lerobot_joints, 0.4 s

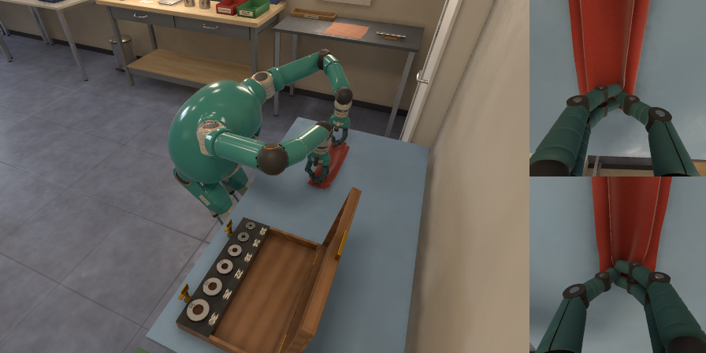R joints 132 58 -91 111 104 -78 81, 466 -75 30, 0 1 -100, 100 -3 0, 0, tips 0 -7 146, 12 5 146, -12 1 145. L joints 124 78 -86 115 -79 82 -118, 481 205 30, 0 -1 -100, -100 2 0, 0, tips 0 5 145, 12 -3 146, -12 -4 146. Torso joints 322. Base. Camera 651 -1062 931, -29 68 -67, 92 39 0
{"right_j1.pos": 132.3, "right_j2.pos": 58.0, "right_j3.pos": -91.1, "right_j4.pos": 111.3, "right_j5.pos": 103.7, "right_j6.pos": -77.8, "right_j7.pos": 80.9, "right_grip.pos": 0, "right_thumb_x.pos": 0.0, "right_thumb_y.pos": -7.4, "right_thumb_z.pos": 145.8, "right_index_x.pos": 11.5, "right_index_y.pos": 5.0, "right_index_z.pos": 146.3, "right_middle_x.pos": -11.5, "right_middle_y.pos": 1.4, "right_middle_z.pos": 144.7, "left_j1.pos": 123.8, "left_j2.pos": 78.0, "left_j3.pos": -86.0, "left_j4.pos": 115.0, "left_j5.pos": -78.8, "left_j6.pos": 82.0, "left_j7.pos": -118.1, "left_grip.pos": 0, "left_thumb_x.pos": 0.0, "left_thumb_y.pos": 5.4, "left_thumb_z.pos": 145.0, "left_index_x.pos": 11.5, "left_index_y.pos": -3.3, "left_index_z.pos": 146.0, "left_middle_x.pos": -11.5, "left_middle_y.pos": -3.7, "left_middle_z.pos": 145.8, "t1.pos": 322.3, "forward.pos": 0.0, "left.pos": 0.0, "turn_left.pos": 0.0}

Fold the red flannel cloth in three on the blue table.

{"right_j1.pos": 132.5, "right_j2.pos": 58.1, "right_j3.pos": -90.9, "right_j4.pos": 111.5, "right_j5.pos": 104.1, "right_j6.pos": -78.0, "right_j7.pos": 81.1, "right_grip.pos": 0, "right_thumb_x.pos": 0.0, "right_thumb_y.pos": -16.4, "right_thumb_z.pos": 143.8, "right_index_x.pos": 11.5, "right_index_y.pos": 17.0, "right_index_z.pos": 145.4, "right_middle_x.pos": -11.5, "right_middle_y.pos": 17.4, "right_middle_z.pos": 145.8, "left_j1.pos": 123.9, "left_j2.pos": 78.4, "left_j3.pos": -85.8, "left_j4.pos": 115.4, "left_j5.pos": -78.5, "left_j6.pos": 82.2, "left_j7.pos": -118.0, "left_grip.pos": 0, "left_thumb_x.pos": 0.0, "left_thumb_y.pos": 12.4, "left_thumb_z.pos": 143.0, "left_index_x.pos": 11.5, "left_index_y.pos": -14.3, "left_index_z.pos": 145.0, "left_middle_x.pos": -11.5, "left_middle_y.pos": -14.7, "left_middle_z.pos": 144.8, "t1.pos": 322.3, "forward.pos": -0.1, "left.pos": 0.0, "turn_left.pos": 0.0}
